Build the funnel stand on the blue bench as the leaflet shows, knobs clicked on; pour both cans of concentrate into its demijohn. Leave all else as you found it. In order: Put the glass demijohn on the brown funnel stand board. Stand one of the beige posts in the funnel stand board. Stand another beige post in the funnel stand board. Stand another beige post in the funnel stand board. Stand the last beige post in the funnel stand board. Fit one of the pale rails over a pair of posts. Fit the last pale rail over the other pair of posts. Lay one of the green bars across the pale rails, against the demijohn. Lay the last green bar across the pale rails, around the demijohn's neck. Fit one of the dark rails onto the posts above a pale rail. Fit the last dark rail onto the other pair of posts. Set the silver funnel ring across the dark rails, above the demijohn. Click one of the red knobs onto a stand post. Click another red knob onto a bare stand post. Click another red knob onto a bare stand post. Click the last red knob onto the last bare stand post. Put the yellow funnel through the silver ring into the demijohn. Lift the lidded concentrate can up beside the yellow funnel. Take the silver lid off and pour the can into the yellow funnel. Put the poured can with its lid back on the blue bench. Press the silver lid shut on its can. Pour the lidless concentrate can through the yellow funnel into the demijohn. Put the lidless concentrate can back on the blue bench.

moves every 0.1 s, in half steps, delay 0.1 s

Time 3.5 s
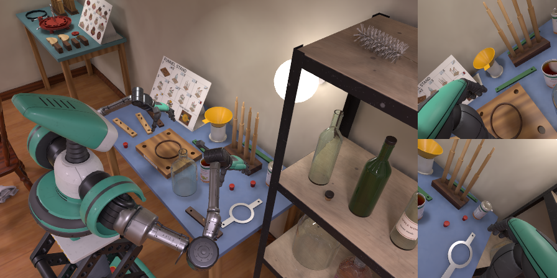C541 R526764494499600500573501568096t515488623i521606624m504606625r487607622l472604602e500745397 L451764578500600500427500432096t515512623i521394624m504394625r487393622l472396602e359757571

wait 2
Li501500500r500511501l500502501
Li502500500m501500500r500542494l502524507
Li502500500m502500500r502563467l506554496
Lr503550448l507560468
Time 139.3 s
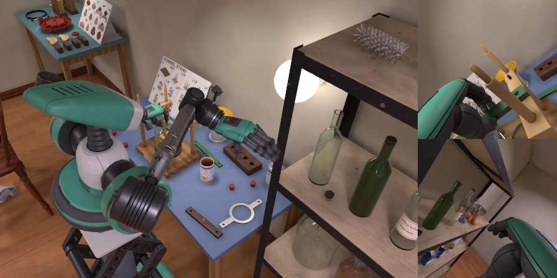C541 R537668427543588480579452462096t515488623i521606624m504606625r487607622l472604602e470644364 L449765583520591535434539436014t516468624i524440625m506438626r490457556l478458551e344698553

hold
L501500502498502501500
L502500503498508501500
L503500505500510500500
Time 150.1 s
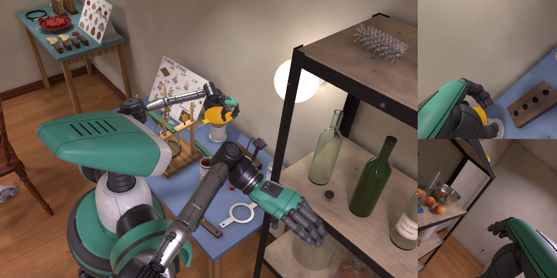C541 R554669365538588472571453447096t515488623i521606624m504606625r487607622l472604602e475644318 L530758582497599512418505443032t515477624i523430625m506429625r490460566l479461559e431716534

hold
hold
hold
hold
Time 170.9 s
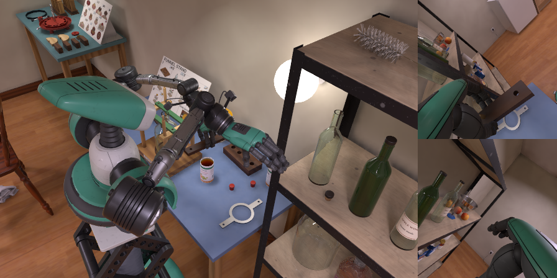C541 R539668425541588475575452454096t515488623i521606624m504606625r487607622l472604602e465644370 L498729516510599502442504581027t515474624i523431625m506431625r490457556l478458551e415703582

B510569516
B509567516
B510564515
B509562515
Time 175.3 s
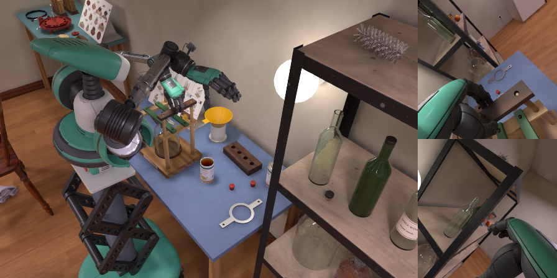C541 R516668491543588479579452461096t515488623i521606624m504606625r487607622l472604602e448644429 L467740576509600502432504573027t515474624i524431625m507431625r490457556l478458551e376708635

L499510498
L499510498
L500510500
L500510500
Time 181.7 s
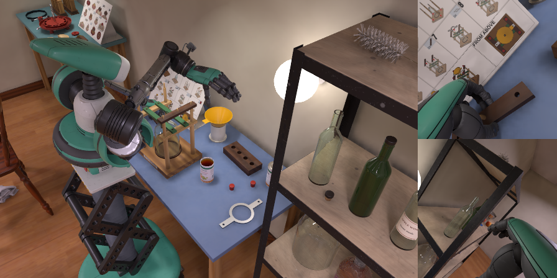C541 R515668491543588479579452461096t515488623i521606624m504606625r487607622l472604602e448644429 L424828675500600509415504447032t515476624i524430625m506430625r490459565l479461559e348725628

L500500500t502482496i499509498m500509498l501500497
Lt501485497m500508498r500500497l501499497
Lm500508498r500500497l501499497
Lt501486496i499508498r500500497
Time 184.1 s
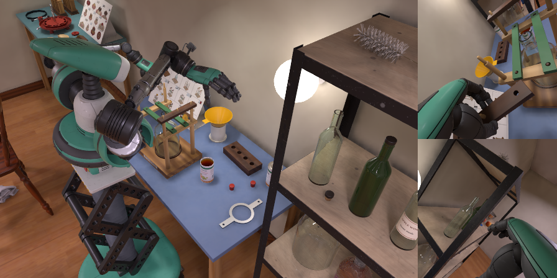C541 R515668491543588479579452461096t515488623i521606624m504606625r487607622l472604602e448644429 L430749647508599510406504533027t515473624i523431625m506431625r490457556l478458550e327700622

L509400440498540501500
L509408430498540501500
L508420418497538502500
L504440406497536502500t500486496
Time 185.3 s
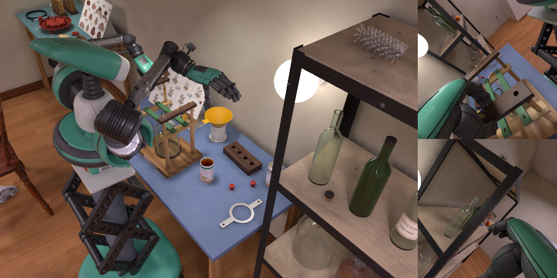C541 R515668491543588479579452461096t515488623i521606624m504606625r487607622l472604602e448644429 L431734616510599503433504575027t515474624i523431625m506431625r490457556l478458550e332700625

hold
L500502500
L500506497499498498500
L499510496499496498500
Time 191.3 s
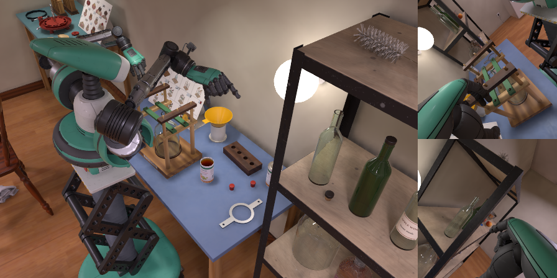C541 R516669492543588482579453461072t515488623i515605624m506543574r490540567l479538561e448644429 L416734634512599504431505572045t515483624i524423625m507423625r490460566l479460559e322697618

R518524519523494505500e511510492
R523532528533494506500e513514488
R526538536545494507500l500501499e521520485
R527544545553492512500e526524481
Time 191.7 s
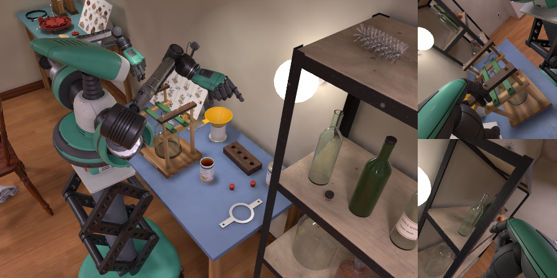C541 R521676499539592507583469454072t515488623i515605624m506543574r490540566l479539560e451647427 L416734634512599504431505572045t515483624i524423625m507423625r490460566l479460559e322697618

R526548553562494515500e529528479
R523550563571496520500e533532477
R518548570579498525500e535538477
R516544577587500532500e540544476
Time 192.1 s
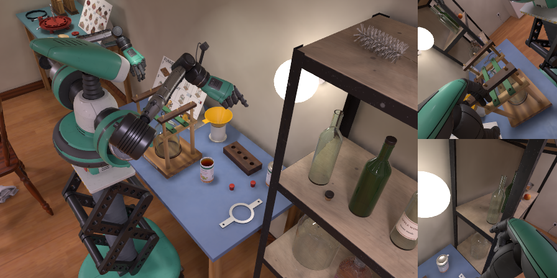C541 R524685512527584547586500449072t515488623i515605624m506543574r490540566l479539559e458653423 L416734634512599504431505572045t515483624i524423625m507423625r490460566l479460559e322697618

R509540582595504540500e543552477
R504532585601508548500e544556479
R501522583605512558500e545560480
R500510579607516566500e546566482
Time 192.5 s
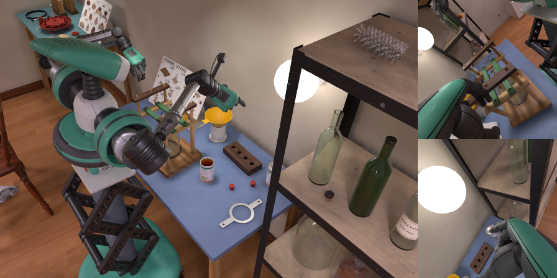C541 R525690531511542590573558465072t515488623i515605624m506543574r490540566l479539559e466663419 L416734634512599504431505572045t515483624i524423625m507423625r490460566l479460559e322697618

R500500572609518577500e547570486
R503494562609518587500e545576487
R506490550607518595500
R511490539605516602500
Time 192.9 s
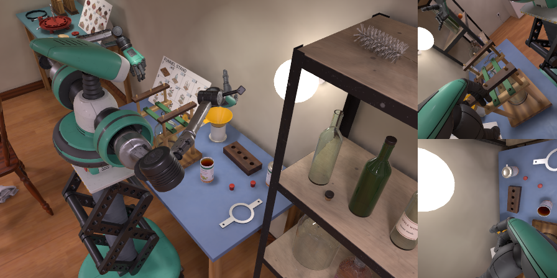C541 R526687545523470592515595527072t515488623i515605624m506543574r490540566l479539559e475677417 L416734634512599504431505572045t515483624i524423625m507423625r490460566l479460559e322697618

R515494528603512606500
R523502518601510610500e540586508
R529510509600508613500e538590512
R530522503599504614500
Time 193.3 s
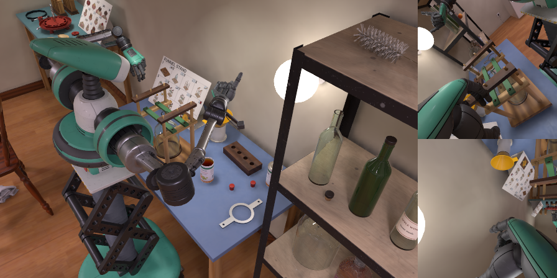C541 R531686547559448562466554577072t515488623i515605624m506543574r490540566l479539559e483693418 L416734634512599504431505572045t515483624i524423625m507423625r490460566l479460559e322697618

R529534496596502611500
R527546493593500606500
R522558489591500600500e522574531
R516566488587502595500e519570533
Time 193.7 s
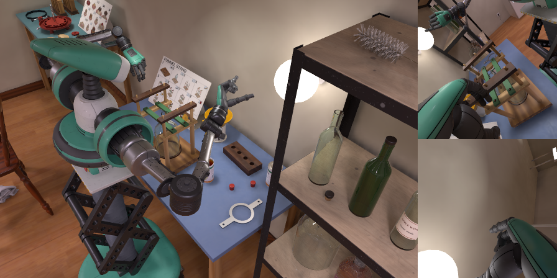C541 R538696545590475535458466584072t515488623i515605624m506543574r490540566l479539559e489709423 L416734634512599504431505572045t515483624i524423625m507423625r490460566l479460559e322697618

R510570490583502588500e516566533
R503578490578504582500e513566535
R496578491574506572500e510562535
R489576491568508564500e506556535
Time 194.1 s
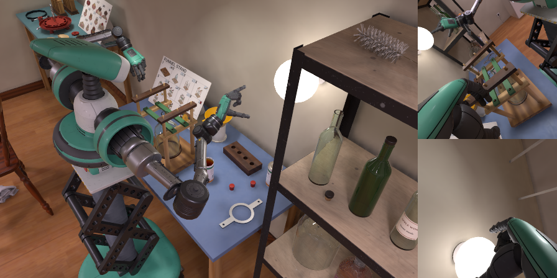C541 R539712542595513530496413549072t515488623i515605624m506543574r490540566l479539559e491721430 L416734634512599504431505572045t515483624i524423625m507423625r490460566l479460559e322697618

R484574492561510557500e504550534
R481568491554510552500e503544532
R480560492547512545500e502540530
R479552495540512535500e502536530
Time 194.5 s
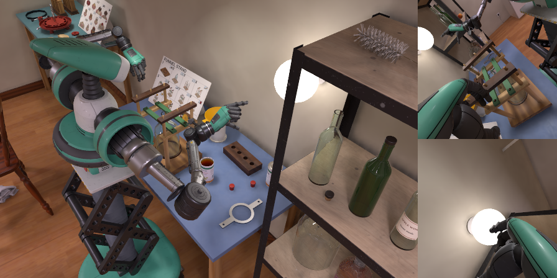C541 R535727541588535533533406512072t515488623i515605624m506543574r490540566l479539559e492730436 L416734634512599504431505572045t515483624i524423625m507423625r490460566l479460559e322697618

R479544495533510528500e500528524
R482538496526508523500e501522519
R485526496518506519500e499516516
R490516497514506512500e500510510
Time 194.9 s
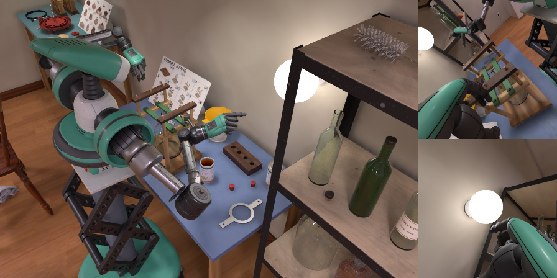C541 R531735540583543536549414490072t515488623i515605624m506543574r490540566l479539559e492735440 L416734634512599504431505572045t515483624i524423625m507423625r490460566l479460559e322697618

R494508499
R497504500
hold
hold
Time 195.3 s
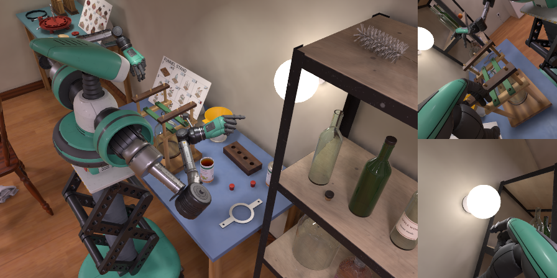C541 R530736540582544536550414488072t515488623i515605624m506543574r490540566l479539559e492735441 L416734634512599504431505572045t515483624i524423625m507423625r490460566l479460559e322697618

hold
E495503
E476516
E450533
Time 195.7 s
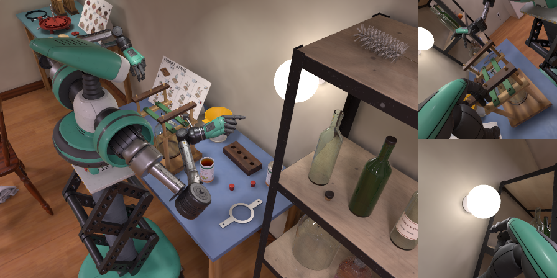C541 R530736540583544536550414488072t515488623i515605624m506543574r490540566l479539559e492735441 L416734634512599504431505572045t515483624i524423625m507423625r490460566l479460559e322697618

E432546
E435543
hold
hold
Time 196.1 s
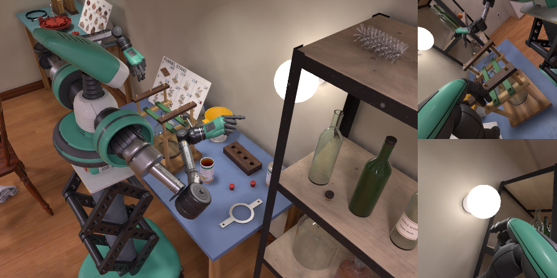C541 R530736540583544536550414488072t515488623i515605624m506543574r490540566l479539559e492735441 L416734634512599504431505572045t515483624i524423625m507423625r490460566l479460559e322697618

hold
hold
hold
hold
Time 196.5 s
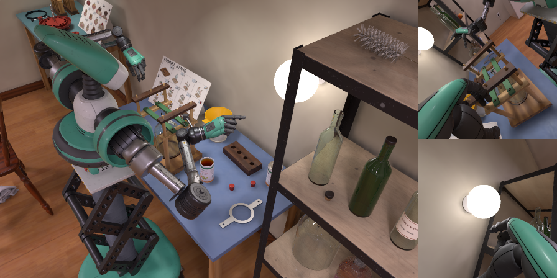C541 R530736540583544536550414488072t515488623i515605624m506543574r490540566l479539559e492735441 L416734634512599504431505572045t515483624i524423625m507423625r490460566l479460559e322697618

hold
R493512492501506506500t500504501i500491501
R487526485501514508500t500510501i500486501
R477544475502524514500t500511501i500485496
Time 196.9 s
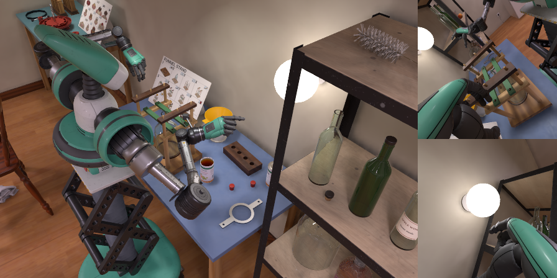C541 R529739538583546533552416486062t515493624i515596625m506543574r490540566l479539559e491737441 L416734634512599504431505572045t515483624i524423625m507423625r490460566l479460559e322697618

R468556466502530517500t500511500i500487489
R464564458504534521500t500510495i501487484e464560520
R465568453505534519500t500512488i501489488e442574513
R468570450507534520500t501512484i501495494e422578506
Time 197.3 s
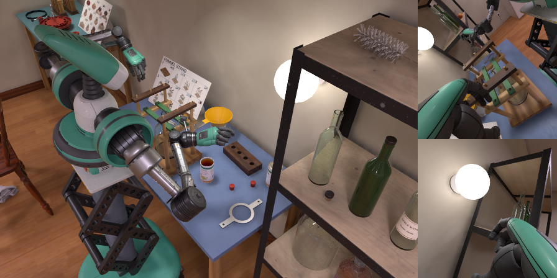C541 R522753528581557514558425469034t516511616i516576609m506543574r490540566l479539559e484748445 L416734634512599504431505572045t515483624i524423625m507423625r490460566l479460559e322697618

R470574447509534522500t500510487i500498498e410572499
R474578445511532521500t499504497i500498499e399562494
R478584440514532521500t499503502i501492498m500500499r500500499l500500499e393554489
R485586438516530522500t500502498i500498500m500501500r500501500l500499500e387544487
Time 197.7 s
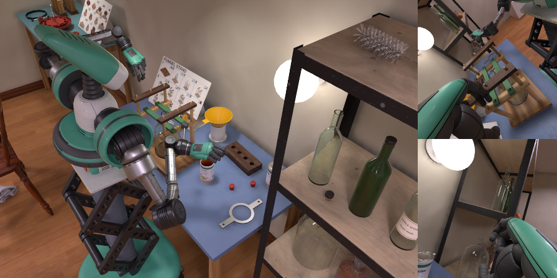C541 R517767518574567504560436453026t515517610i517573607m506543574r490540566l479539559e465761443 L416734634512599504431505572045t515483624i524423625m507423625r490460566l479460559e322697618

R492590438517528523500t501501497m500501500r500500501e383534489
R499592439519524522500m500500501r500500501l500500501e388522492
R503594440521522521500t501501499e414508487
R509596442521518521500t501507498i501494498m500499498r500500498l501501499e447496480
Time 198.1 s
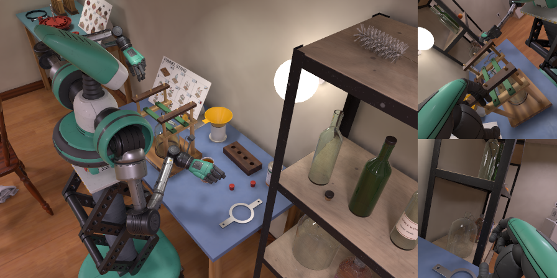C541 R516789504562579501559455433024t516519607i517573607m506544575r490540566l478539560e443766441 L415734634512599504431505572045t515483624i524423625m507423625r490460566l479460559e322697618

R515596444523516523500t500502500i500501500m500500499r500500499l501500500e470490477
R521598446525512524500i500502500r500500501e480488477
R526598449526510525500m500500501r500500501e486488479
R531596456527506528500t500499500e495490481
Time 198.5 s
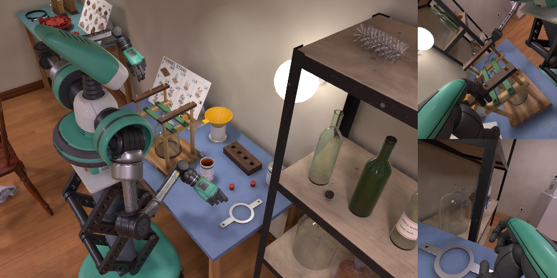C541 R519807494550586509559474423022t516521607i517573607m506544574r490540566l479539560e438764436 L416734634512599504431505572045t515483624i524423625m507423625r490460566l479460559e322697618

R534592463525502527500e503492487
R531576476521500521500e508496493
R523556487515498517500e511498498
R514528495508498509500
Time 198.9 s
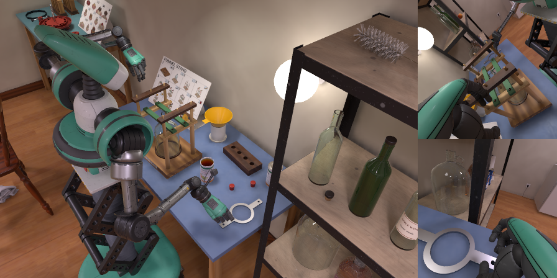C541 R524823489536590523560496420023t516521606i517573607m506543574r490540566l479539560e439763434 L416734634512599504431505572045t515483624i524423625m507423625r490460566l479460559e322697618

L500500500
hold
hold
hold
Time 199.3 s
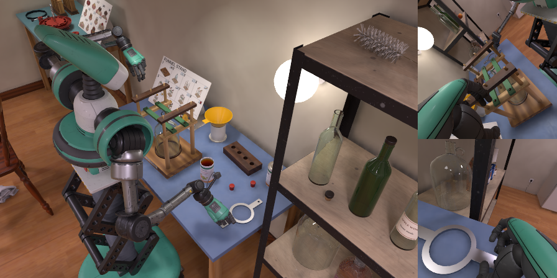C541 R525825489535591524561498420023t516521606i517573607m506543574r490540566l479539560e440763434 L416734634512599504431505572045t515483624i524423625m507423625r490460566l479460559e322697618

hold
hold
R500502503
hold
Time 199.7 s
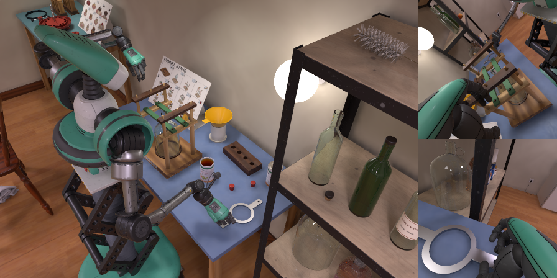C541 R525825489535591524561497421023t516521606i517573607m506543574r490540566l479539560e440763434 L416734634512599504431505572045t515483624i524423625m507423625r490460566l479460559e322697618

hold
hold
R503514500
R506528502499502502500
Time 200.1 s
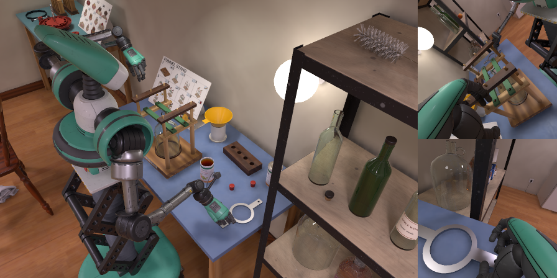C541 R525826490535591524561497421023t516521606i517573607m506543574r490540566l479539560e440763435 L416734634512599504431505572045t515483624i524423625m507423625r490460566l479460559e322697618

R511536506
R512536507t500503500i500498501
R512532507t501508500i501492501
R509526504t501512500i501488501
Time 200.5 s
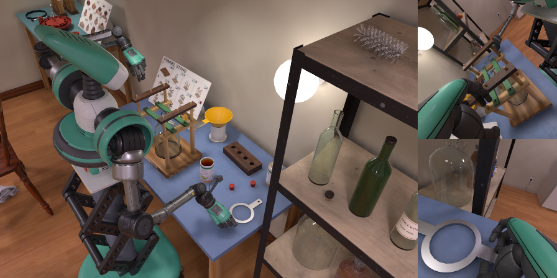C541 R528834491534591523560497420015t517526607i517568608m506543574r490540566l479539560e441765439 L416734634512599504431505572045t515483624i524423625m507423625r490460566l479460559e322697618

R505514504i501488500
Rt500503500i500499499
Rt500500498i502493496m500500499r500500499l500500499
Rt500507495i503487492m500500497r500500497l500500497
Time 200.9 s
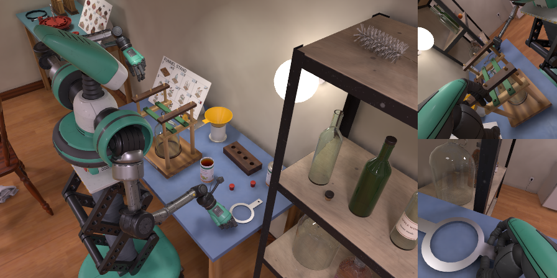C541 R528835491535591523560497420011t518528606i518565608m506543574r490540566l479539559e442766440 L416734634512599504431505572045t515483624i524423625m507423625r490460566l479460559e322697618

Rt500512494i503482490
Ri502484492m500500497r500500497l501500497
Rt501516493i504481490m500500497r500500497l501501497
R500494500m500500497r500500497
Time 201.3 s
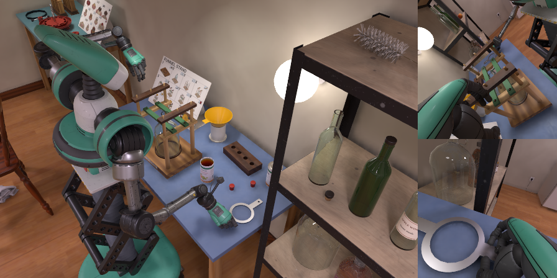C541 R528834491535591523560498420011t517528606i517565608m506543569r490540561l479540555e442766440 L415734634512599504431505572045t515483624i524423625m507423625r490460566l479460559e322697618

R500478500i504481490m500500497r500500497l500500498e504494491
R500456503500498500500t501514493i504483491m500500497r500500497l500500498e505490481
R499436512501492498500t500510495i502487494m500500497l500500498e504484475
R496422525502484497500t499508496i500490495m500500497r500501497l500501498e505484474
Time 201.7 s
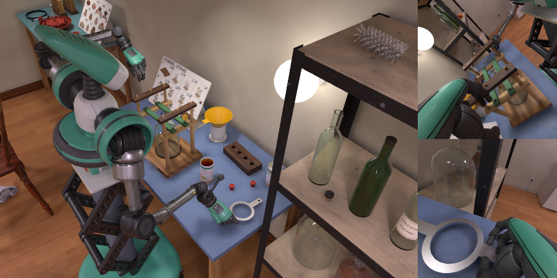C541 R528825493534591525563498422011t517528607i520564609m506543565r490540558l479540553e443764437 L416734634512599504431505572045t515483624i524423625m507423625r490460566l479460559e322697618

R496408542504476498500t501510495i498489494m500500497e511482473
R492406557504472498500t501511494i502486492m500501498l500501499e517486481
R493404565505470496500t501513493i503485491r499502499l500501499e523488487
R492408570505470496500t501515492i504483490m500501499e528490493
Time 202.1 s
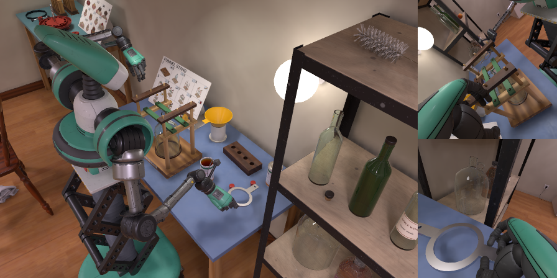C541 R527806505530589533576499436011t518528607i518564609m506544563r490542556l478541551e446761433 L416734634512599504431505572045t515483624i524423625m507423625r490460566l479460559e322697618

R489410570505470496500t501517491i504481489e531492499
R487410573505468496500e535494504
R484412571505468496500r500501500e538498509
R484410571505468496500e542500514
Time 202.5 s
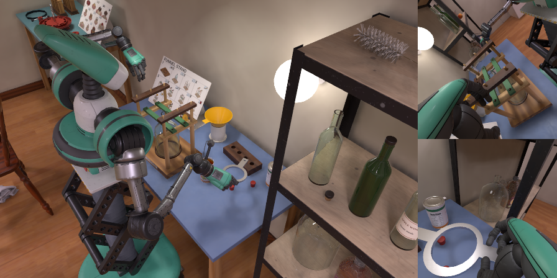C541 R524791518525588541587498451011t517528607i518564610m506545562r490542556l478541551e453760434 L416734634512599504431505572045t515483624i524423625m507423625r490460566l479460559e322697618

R481410571504468498500e544500521
R478410571504468498500e545500530
R477410570504468498500e548500536
R472412569504468498500e550502540
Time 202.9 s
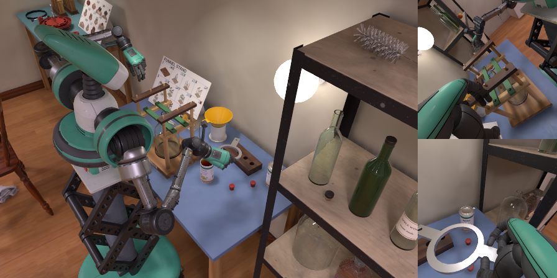C541 R519770534515587548597498474011t517528607i518564610m506545562r490543556l478541551e462760440 L416734634512599504431505572045t515483624i524423625m507423625r490460566l479460559e322697618

R472412569504468498500e551500549
R468414569504468498500e550500556
R463414568504466498500e551498562
R459416567504466498500e549496568
